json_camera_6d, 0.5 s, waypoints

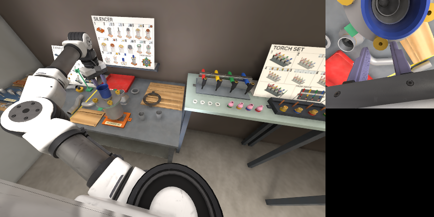R -341 -127 626, -1 67 75, -55 62 -56, 35. Base. Head 11 49. Camera 611, 0 -66 -75
{"arm": {"position": [-0.341, -0.127, 0.626], "rotation": [0.836, 0.415, -0.360, -0.549, 0.621, -0.560], "gripper": 0.035}, "base": [0.000, 0.000, 0.000], "head": [0.199, 0.848]}

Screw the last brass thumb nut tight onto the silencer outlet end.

{"arm": {"position": [-0.341, -0.126, 0.626], "rotation": [0.824, -0.420, 0.380, 0.566, 0.617, -0.546], "gripper": 0.035}, "base": [0.000, 0.000, 0.000], "head": [0.198, 0.848]}
